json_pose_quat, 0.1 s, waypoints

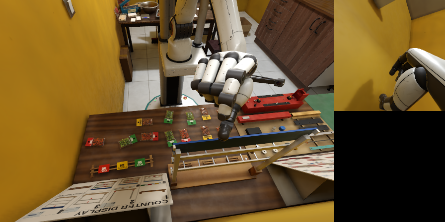R 813 -81 520, 83 -50 -25, 8 -33 94, 39, tips 22 24 173, 22 107 168, 8 62 106, -14 57 94, -30 55 85. Base. Camera 940 -200 743, -60 9 -79, 13 99 1
{"arm": {"position": [0.813, -0.081, 0.520], "rotation": [0.492, 0.731, 0.302, 0.364], "gripper": 0.039, "thumb": [0.022, 0.024, 0.173], "index": [0.022, 0.107, 0.168], "middle": [0.008, 0.062, 0.106], "ring": [-0.014, 0.057, 0.094], "little": [-0.030, 0.055, 0.085]}, "base": [0.000, 0.000, 0.000]}

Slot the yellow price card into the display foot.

{"arm": {"position": [0.799, -0.141, 0.504], "rotation": [0.475, 0.782, 0.249, 0.319], "gripper": 0.043, "thumb": [0.022, 0.018, 0.177], "index": [0.022, 0.107, 0.167], "ring": [-0.014, 0.057, 0.093], "little": [-0.031, 0.056, 0.084]}, "base": [0.001, 0.001, 0.000]}
